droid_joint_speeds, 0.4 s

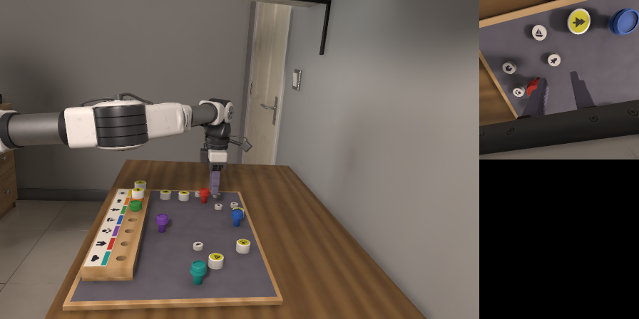R joints 32 99 -95 77 -81 87 -121, 842 65 81, 0 0 -100, -25 -97 0, 35. Torso joints 602. Base. Camera 478 -851 459, 41 87 -28, 91 -41 9

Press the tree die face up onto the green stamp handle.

[-0.07, -0.01, -0.01, -0.15, 0.00, 0.01, -0.08, 0.68, 0.000, 0.000, 0.000, 0.000]
